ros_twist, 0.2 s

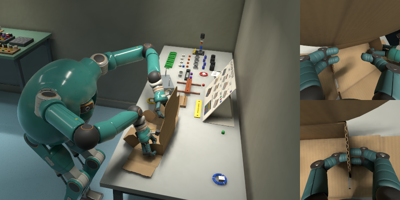R 556 -100 7, 44 0 -90, 0 -100 0, 0, tips 0 -8 128, 12 7 130, -12 8 128. L 562 87 92, 52 -54 -66, -37 -84 40, 48, tips 0 33 129, 12 -32 131, -12 -32 131. Base. Camera 844 -1061 943, -27 80 -53, 94 34 3

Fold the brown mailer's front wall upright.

right_twist: {linear: {x: 0.001, y: 0.001, z: -0.007}, angular: {x: 0.00, y: 0.00, z: 0.00}}
right_gripper: {position: 0.000}
right_thumb: {thumb_x: 0.000, thumb_y: 0.000, thumb_z: 0.000}
right_index: {index_x: 0.000, index_y: 0.000, index_z: 0.000}
right_middle: {middle_x: 0.000, middle_y: 0.000, middle_z: 0.000}
left_twist: {linear: {x: -0.017, y: 0.000, z: 0.057}, angular: {x: 0.01, y: -0.01, z: 0.01}}
left_gripper: {position: 0.050}
left_thumb: {thumb_x: 0.000, thumb_y: 0.000, thumb_z: 0.000}
left_index: {index_x: 0.000, index_y: 0.000, index_z: 0.000}
left_middle: {middle_x: 0.000, middle_y: 0.000, middle_z: 0.000}
cmd_vel: {linear: {x: 0.000, y: 0.000}, angular: {z: 0.00}}
